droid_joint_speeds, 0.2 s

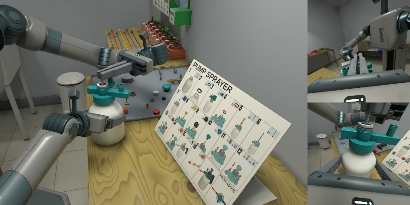R joints 56 23 -77 118 -117 37 -1, 456 188 93, 1 91 -42, 100 -1 0, 117. L joints 39 47 -29 100 149 -90 -69, 458 188 247, -48 -88 -1, -88 48 0, 7. Torso joints 630. Base. Camera 836 -485 593, -25 82 -51, 96 29 0

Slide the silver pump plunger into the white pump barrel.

[0.00, 0.00, 0.00, 0.00, 0.00, 0.00, 0.00, 0.16, 0.00, -0.01, 0.00, -0.01, 0.00, -0.01, 0.00, 0.83, 0.000, 0.000, 0.000, 0.00]
